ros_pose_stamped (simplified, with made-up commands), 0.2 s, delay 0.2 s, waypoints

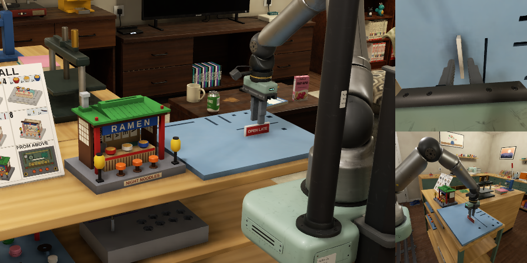R 562 -159 67, 0 0 -100, 100 0 0, 24. Base. Camera -898 950 701, 80 -49 -35, -51 -86 4
pose: {position: {x: 0.5621, y: -0.1592, z: 0.0669}, orientation: {x: -0.708, y: -0.706, z: -0.002, w: 0.001}}
gripper: {position: 0.0240}
base: {forward: 0.0000, left: 0.0000, turn_left: 0.000}

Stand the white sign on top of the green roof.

pose: {position: {x: 0.5613, y: -0.1585, z: 0.0519}, orientation: {x: -0.708, y: -0.706, z: -0.001, w: 0.001}}
base: {forward: 0.0000, left: -0.0003, turn_left: 0.000}
